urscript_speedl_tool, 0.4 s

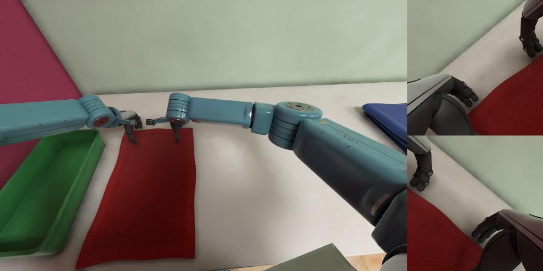R -104 472 446, -9 100 -2, -7 2 100, 69, tips 15 5 125, 21 89 126, 4 89 125. L -265 471 436, 9 100 -1, 7 -1 -100, 69, tips 15 -5 124, 21 -89 126, 4 -89 125. Base. Head -16 48. Camera 1294, 0 74 67, 100 0 0

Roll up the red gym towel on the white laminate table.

speedl(in_tool([0.000, -0.001, 0.005, 0.00, 0.00, 0.00]), a=5) # right
rq_move(71) # right
set_thumb([0.000, 0.000, 0.000]) # right
set_index([0.000, 0.000, 0.000]) # right
set_middle([0.000, 0.000, 0.000]) # right
speedl(in_tool([0.000, -0.002, 0.005, 0.00, 0.00, 0.00]), a=5) # left
rq_move(70) # left
set_thumb([0.000, 0.000, 0.000]) # left
set_index([0.000, 0.000, 0.000]) # left
set_middle([0.000, 0.000, 0.000]) # left
set_base([0.000, 0.000, 0.000])
set_head([0.00, 0.00])
